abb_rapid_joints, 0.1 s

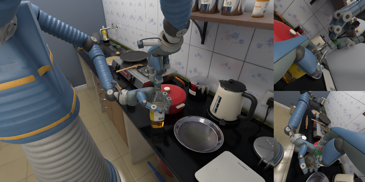R joints 137 41 14 117 -9 -17 -80, 546 -265 298, 0 0 -100, 37 93 0, 25, tips 26 46 198, 42 96 199, 11 99 199, -19 69 90. L joints 55 5 63 84 -51 55 27, 548 -318 160, 14 -98 -11, -99 -14 0, 29, tips 27 -47 196, 37 -112 199, 7 -92 199, -22 -105 193. Torso joints 477. Camera 163 -796 672, 38 74 -55, 87 -49 -7
T_ROB_R: MoveAbsJ [136.9,41.5,14.2,117.3,-9.3,-16.6,-79.8], vmax, fine, tool0;
T_ROB_R: g_MoveTo 25.3;
T_ROB_R: Set_thumb [26.2,46.5,198.0];
T_ROB_R: Set_index [41.6,96.4,199.4];
T_ROB_R: Set_middle [10.7,99.0,199.4];
T_ROB_R: Set_ring [-18.5,69.1,89.7];
T_ROB_L: MoveAbsJ [55.2,4.9,63.2,84.1,-51.5,54.7,27.3], vmax, fine, tool0;
T_ROB_L: g_MoveTo 29.1;
T_ROB_L: Set_thumb [27.0,-47.0,196.4];
T_ROB_L: Set_index [37.0,-112.1,198.5];
T_ROB_L: Set_middle [6.9,-91.9,198.5];
T_ROB_L: Set_ring [-22.0,-105.3,193.4];
Set_torso [476.5];

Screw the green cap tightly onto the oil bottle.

T_ROB_R: MoveAbsJ [137.6,41.8,13.9,117.5,-9.4,-16.9,-79.7], vmax, fine, tool0;
T_ROB_R: g_MoveTo 10.6;
T_ROB_R: Set_thumb [27.6,69.2,192.0];
T_ROB_R: Set_index [39.6,85.2,196.0];
T_ROB_R: Set_middle [10.1,88.5,195.4];
T_ROB_R: Set_ring [-18.5,69.1,89.6];
T_ROB_L: MoveAbsJ [55.1,4.9,63.2,83.9,-51.7,54.7,27.6], vmax, fine, tool0;
T_ROB_L: g_MoveTo 14.1;
T_ROB_L: Set_thumb [27.3,-61.8,193.5];
T_ROB_L: Set_index [36.9,-106.8,198.0];
T_ROB_L: Set_middle [7.2,-86.8,196.8];
T_ROB_L: Set_ring [-22.0,-102.3,192.4];
